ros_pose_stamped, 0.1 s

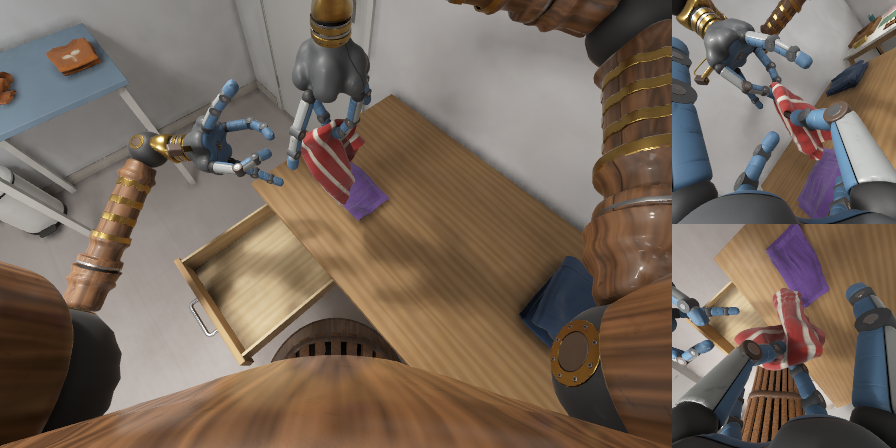R 538 10 1159, -1 0 -100, -64 -77 0, 0, tips 0 -9 179, 116 0 177, 1 11 180, -116 0 177. L 538 154 1113, -4 -99 12, -100 4 0, 29, tips 0 26 176, 143 0 160, 0 -23 175, -143 0 160. Base. Head 0 63. Camera 99 2 1592, 45 0 -89, 0 -100 0
right_pose: {position: {x: 0.5379, y: 0.0101, z: 1.1591}, orientation: {x: 0.941, y: -0.339, z: -0.005, w: 0.001}}
right_gripper: {position: 0.0000}
right_thumb: {thumb_x: 0.0000, thumb_y: -0.0087, thumb_z: 0.1789}
right_index: {index_x: 0.1157, index_y: 0.0000, index_z: 0.1772}
right_middle: {middle_x: 0.0012, middle_y: 0.0105, middle_z: 0.1795}
right_ring: {ring_x: -0.1157, ring_y: 0.0002, ring_z: 0.1771}
left_pose: {position: {x: 0.5378, y: 0.1543, z: 1.1127}, orientation: {x: 0.460, y: -0.479, z: 0.517, w: 0.540}}
left_gripper: {position: 0.0290}
left_thumb: {thumb_x: 0.0000, thumb_y: 0.0259, thumb_z: 0.1761}
left_index: {index_x: 0.1429, index_y: -0.0002, index_z: 0.1601}
left_middle: {middle_x: 0.0003, middle_y: -0.0228, middle_z: 0.1748}
left_ring: {ring_x: -0.1432, ring_y: 0.0002, ring_z: 0.1600}
base: {forward: 0.0000, left: 0.0000, turn_left: 0.000}
head: {pan: 0.002, tilt: 1.100}

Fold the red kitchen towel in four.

right_pose: {position: {x: 0.5379, y: 0.0103, z: 1.1592}, orientation: {x: 0.941, y: -0.339, z: -0.005, w: 0.001}}
right_thumb: {thumb_x: 0.0000, thumb_y: 0.0265, thumb_z: 0.1505}
right_index: {index_x: 0.1154, index_y: 0.0000, index_z: 0.1773}
right_middle: {middle_x: 0.0004, middle_y: -0.0391, middle_z: 0.1330}
right_ring: {ring_x: -0.1159, ring_y: 0.0002, ring_z: 0.1770}
left_pose: {position: {x: 0.5356, y: 0.1269, z: 1.1156}, orientation: {x: 0.447, y: -0.466, z: 0.529, w: 0.551}}
left_gripper: {position: 0.0433}
left_thumb: {thumb_x: 0.0000, thumb_y: 0.0319, thumb_z: 0.1789}
left_index: {index_x: 0.1455, index_y: -0.0002, index_z: 0.1574}
left_middle: {middle_x: 0.0003, middle_y: -0.0316, middle_z: 0.1788}
left_ring: {ring_x: -0.1455, ring_y: 0.0002, ring_z: 0.1579}
head: {pan: 0.004, tilt: 1.099}
